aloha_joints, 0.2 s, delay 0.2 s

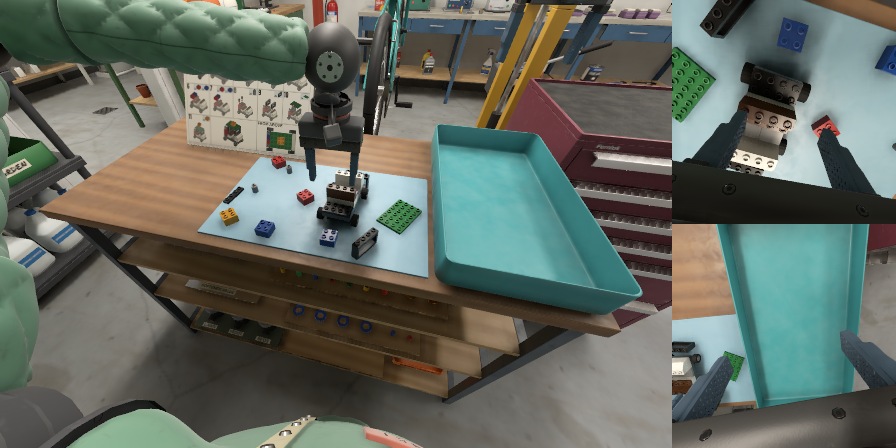R joints 120 52 -96 100 -69 103 -130, 735 -305 297, 0 0 -100, 0 -100 0, 110. L joints 113 39 -100 127 106 -83 -100, 569 63 110, 0 0 -100, 9 100 0, 73. Torso joints 507. Camera 142 6 417, 69 8 -72, 11 -99 0
[1.973, 0.686, -1.754, 2.213, 1.858, -1.450, -1.748, 0.67, 2.089, 0.911, -1.679, 1.751, -1.208, 1.806, -2.276, 1.00, 0.507]

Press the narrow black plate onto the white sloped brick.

[2.034, 0.880, -1.824, 2.235, 1.862, -1.480, -1.390, 0.76, 2.089, 0.912, -1.679, 1.749, -1.207, 1.807, -2.278, 1.00, 0.506]
